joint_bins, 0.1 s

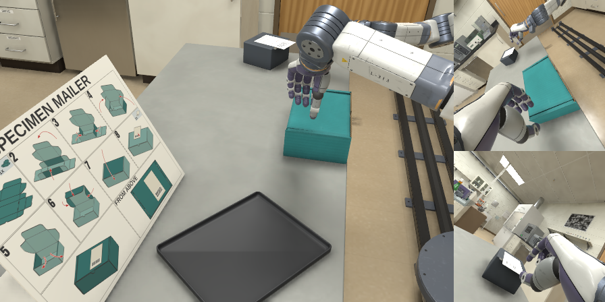R joints 32 46 -43 112 -28 -76 78, 642 -333 903, 67 -37 -64, 56 -31 77, 11, tips 15 28 125, 15 66 126, 6 43 74, -10 40 66, -21 39 59. L joints 82 34 -70 63 108 -81 -58, 645 169 928, 0 0 -100, -8 100 0, 33, tips 15 -23 124, 21 -71 125, 4 -71 125, -13 -72 122, -28 -74 109. Torso joints 597. Base. Camera 715 996 1374, 11 -81 -57, -99 -14 0

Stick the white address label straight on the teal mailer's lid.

123 126 125 118 108 137 141 29 128 128 128 128 128 128 128 128 128 128 128 128 128 128 128 128 128 128 128 128 128 128 90 128 128 128 128 128 128 128 128 128 128 128 128 128 128 128 128 128 128 128
